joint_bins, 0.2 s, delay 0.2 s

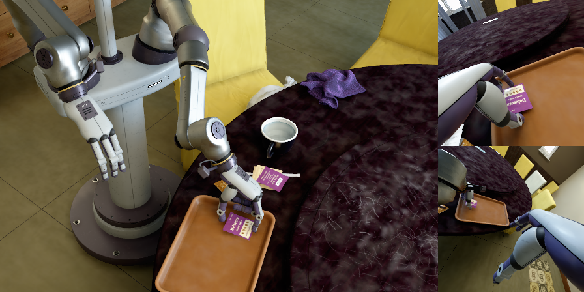R joints -5 17 108 -42 24 27, 558 -281 233, 0 0 -100, 100 9 0, 106, tips 16 -12 136, 28 115 137, 5 116 138, -18 116 134. L joints -23 80 50 -66 45 112, 760 -24 18, 17 -26 -95, -75 -66 5, 41, tips 17 -8 137, 27 -95 138, 6 -36 98, -11 -31 88. Camera 1438 -583 1128, -58 42 -69, 56 83 3

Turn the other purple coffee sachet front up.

128 128 128 128 128 128 255 128 128 128 128 128 128 128 128 128 128 128 128 127 126 127 131 130 125 102 128 128 128 128 129 128 128 128 128 128 128 128
